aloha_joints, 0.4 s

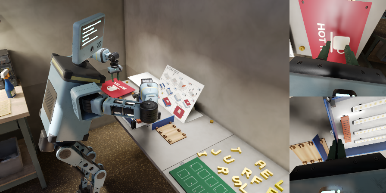R joints 112 54 -89 119 91 -91 65, 429 -235 976, 0 0 -100, 0 100 0, 3. L joints 115 59 -89 116 -88 92 -33, 440 283 990, 0 0 -100, -100 0 0, 41. Torso joints 444. Base. Camera -250 -1294 1842, 46 73 -51, 85 -53 1
[1.999, 1.037, -1.560, 2.029, -1.534, 1.602, -0.582, 0.38, 1.957, 0.934, -1.551, 2.072, 1.581, -1.586, 1.141, 0.02, 0.444, 0.000, 0.000, 0.000]

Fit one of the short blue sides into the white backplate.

[1.999, 1.037, -1.560, 2.029, -1.534, 1.602, -0.582, 0.38, 1.937, 0.934, -1.559, 2.071, 1.559, -1.571, 1.138, 0.00, 0.444, 0.000, 0.000, 0.000]
